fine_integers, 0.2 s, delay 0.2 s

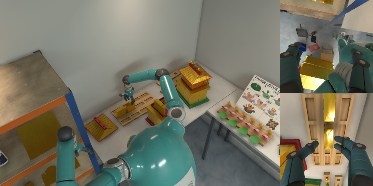R 577 -284 873, 2 0 -100, 100 -6 2, 41, tips 0 -29 145, 12 29 147, -12 28 146. L 199 349 1200, 0 0 -100, 0 -100 0, 126, tips 0 75 145, 12 -74 147, -12 -74 147. Base. Camera -486 482 2268, 54 -45 -71, -68 -73 -5
57703,-28357,87323,22823,21414,164,4051,0,-2932,14506,1151,2862,14661,-1151,2798,14634,19947,34895,120005,-31410,-21,20,12610,0,7513,14545,1152,-7404,14655,-1152,-7405,14655,0,0,0

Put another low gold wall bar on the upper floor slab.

58584,-28079,86729,23249,20848,206,4068,0,-2942,14503,1151,2875,14657,-1151,2756,14626,19942,34873,119976,-31414,-20,24,12610,0,7513,14545,1151,-7404,14655,-1151,-7405,14655,5,18,-2
